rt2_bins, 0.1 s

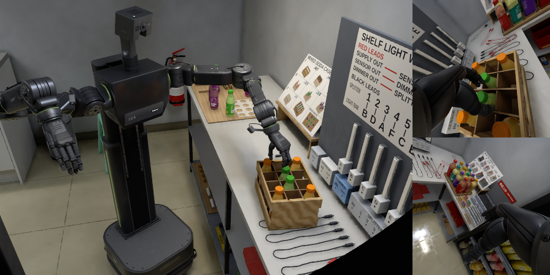R 499 -443 1252, 0 0 -100, 100 -1 0, 81, tips 13 -10 103, 18 89 104, 3 90 105, -11 90 102, -24 88 86. L 661 261 1007, 0 1 -100, -100 -2 0, 50, tips 12 -8 104, 20 -70 105, 6 -71 105, -8 -34 55, -18 -32 49. Base. Camera 1345 -663 1806, -66 54 -52, 64 77 -1

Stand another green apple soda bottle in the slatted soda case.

0 128 128 128 128 128 128 0 128 128 128 128 128 128 128 128 128 128 128 128 128 128 128 128 128 128 128 128 128 98 128 128 128 128 128 128 128 128 128 128 128 128 128 128 128 128 128 128
